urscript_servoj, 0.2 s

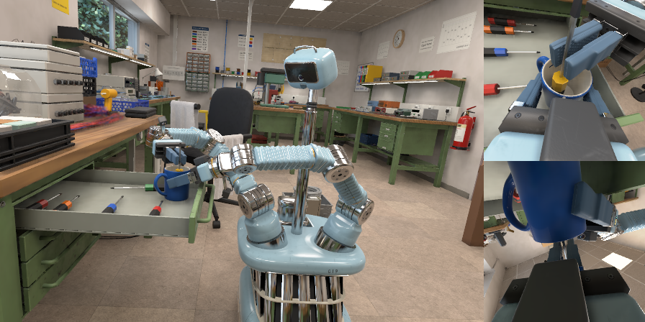R joints -24 -48 -51 106 23 61 100, 304 -478 129, 86 49 -14, -50 87 0, 13. L joints -47 61 31 58 16 36 -57, 296 -482 61, -25 -88 -41, -96 28 0, 77. Torso joints 157. Camera 1245 -346 344, -97 6 -22, 4 100 8
servoj([-0.4226, -0.8319, -0.8979, 1.8541, 0.4061, 1.0629, 1.7506]) # right
rq_move(219) # right
servoj([-0.8269, 1.0643, 0.5492, 1.0075, 0.2761, 0.6233, -0.9949]) # left
rq_move(46) # left
set_torso([0.157])

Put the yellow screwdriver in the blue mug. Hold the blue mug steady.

servoj([-0.4213, -0.8314, -0.8966, 1.8542, 0.4059, 1.0635, 1.7515]) # right
rq_move(211) # right
servoj([-0.8274, 1.0645, 0.5487, 1.0063, 0.2761, 0.6243, -0.9941]) # left
rq_move(73) # left
